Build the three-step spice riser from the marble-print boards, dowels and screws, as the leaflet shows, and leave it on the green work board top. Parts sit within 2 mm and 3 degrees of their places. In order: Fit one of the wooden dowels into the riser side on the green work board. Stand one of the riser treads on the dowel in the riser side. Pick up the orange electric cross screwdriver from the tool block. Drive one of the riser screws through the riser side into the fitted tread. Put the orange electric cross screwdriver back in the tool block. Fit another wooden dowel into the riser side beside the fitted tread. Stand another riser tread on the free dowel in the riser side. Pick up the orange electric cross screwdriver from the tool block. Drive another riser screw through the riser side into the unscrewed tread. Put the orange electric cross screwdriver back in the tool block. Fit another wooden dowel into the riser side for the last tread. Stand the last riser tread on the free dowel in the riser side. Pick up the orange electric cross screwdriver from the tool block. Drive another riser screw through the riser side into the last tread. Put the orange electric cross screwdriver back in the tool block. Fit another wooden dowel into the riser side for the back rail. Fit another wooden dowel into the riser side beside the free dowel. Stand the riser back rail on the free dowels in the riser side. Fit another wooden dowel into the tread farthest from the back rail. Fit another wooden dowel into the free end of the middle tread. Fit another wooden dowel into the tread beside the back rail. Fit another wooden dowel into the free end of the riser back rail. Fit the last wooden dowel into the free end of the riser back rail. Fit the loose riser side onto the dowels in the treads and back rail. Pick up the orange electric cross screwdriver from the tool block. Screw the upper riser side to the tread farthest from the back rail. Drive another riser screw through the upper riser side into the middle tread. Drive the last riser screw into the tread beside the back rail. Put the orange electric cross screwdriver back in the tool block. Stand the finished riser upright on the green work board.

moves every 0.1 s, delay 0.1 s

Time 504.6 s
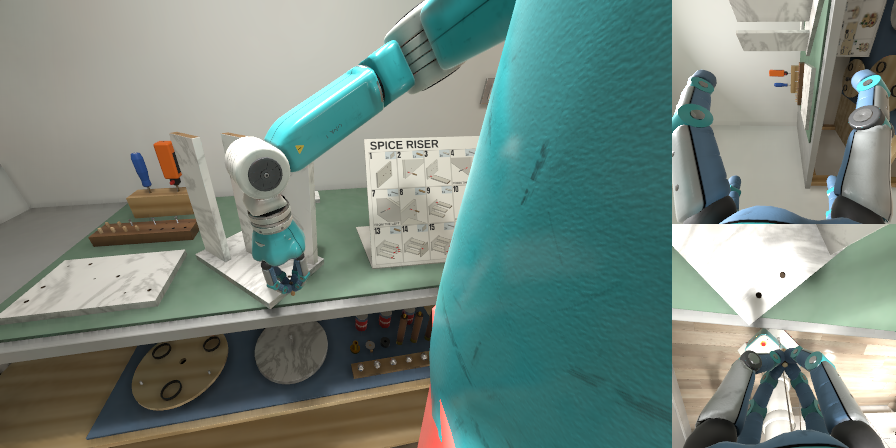C530 R480579333510599507590493458002t500493623i508500624m500508623r493500623e533491357 L418572256477498597569570518126t500586615i586500615m500414615r414500615e454549141 E441530

R491500522500475500500t501512493i479499486m503481488r516499490e507512498
R493499522500476500500t501512493i479499486m503481488r516499490e508511498
R495500521501477500500t501512493i479499486m503481488r516499490e509511498
R497500520501480500500t501512493i479499486m503481488r516499490e509509498
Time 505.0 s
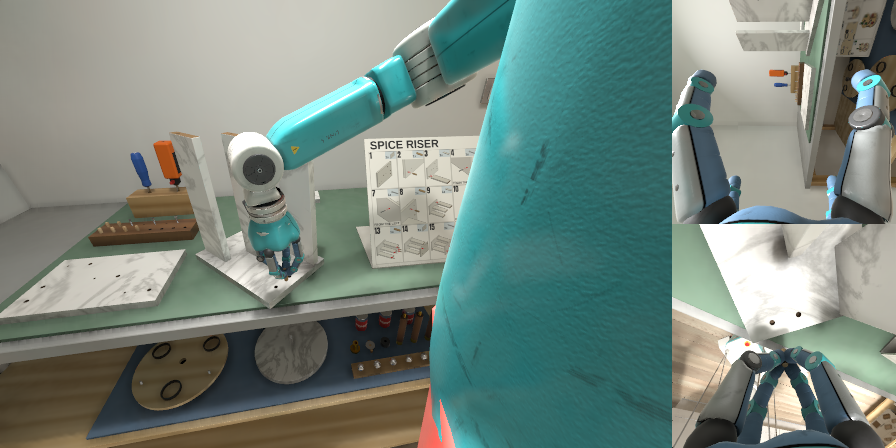C530 R476579343507599510600494493002t500493623i508500624m500508623r493500623e536496356 L418572256477498597569570518126t500586615i586500615m500414615r414500615e454549141 E441530

R498500518500482500500t501512493i479499486m503481488r516499490e509509498
R499499517500483501500t501512493i479499486m503481488r516499490e509508498
R501500515500485501500t501512493i479499486m503481488r516499490e509507498
R502500512500488500500t501512493i479499486m503481488r516499490e507506498
